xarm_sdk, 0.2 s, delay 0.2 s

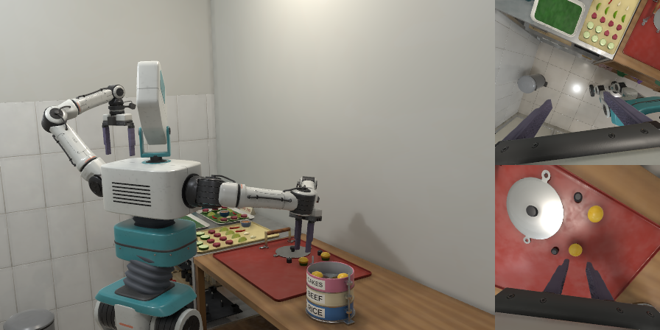R 493 -370 903, -16 3 -99, -24 -97 1, 42. L 299 395 1285, 0 0 -100, 0 -100 0, 128. Base. Camera -1226 -1109 1568, 86 49 -17, 49 -87 -3
right.set_servo_cartesian([493.2, -370.5, 903.2, 179.6, 9.5, -13.7])
right.set_gripper_position(281)
left.set_servo_cartesian([298.9, 395.4, 1285.2, -180.0, -0.1, 0.0])
left.set_gripper_position(850)
base.move(0.0, 0.0, 0.0)

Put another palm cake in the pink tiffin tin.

right.set_servo_cartesian([508.5, -363.2, 890.1, 179.8, 9.1, -12.3])
left.set_servo_cartesian([298.6, 395.3, 1285.3, -180.0, -0.1, 0.0])
